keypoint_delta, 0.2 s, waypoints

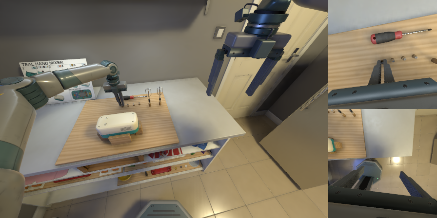R 225 213 313, 0 100 0, 100 0 0, 128. L -298 505 585, 0 100 0, 99 0 16, 8. Base. Camera 1407, 0 69 73, 100 0 0

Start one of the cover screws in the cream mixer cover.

R500500500 L499452476492500501508500499 B501500500
